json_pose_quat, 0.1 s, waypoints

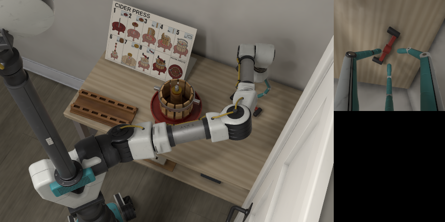R 150 -847 77, 0 0 -100, 37 -93 0, 55, tips 0 -34 199, 29 17 199, -30 17 199. Base. Camera -562 -95 1595, 45 -21 -87, -43 -90 -1
{"arm": {"position": [0.150, -0.847, 0.077], "rotation": [0.001, -0.982, -0.191, 0.000], "gripper": 0.055, "thumb": [0.000, -0.034, 0.199], "index": [0.029, 0.017, 0.199], "middle": [-0.030, 0.017, 0.199]}, "base": [0.000, 0.000, 0.000]}

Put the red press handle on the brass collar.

{"arm": {"position": [0.150, -0.846, 0.042], "rotation": [0.000, -0.981, -0.192, -0.002]}}
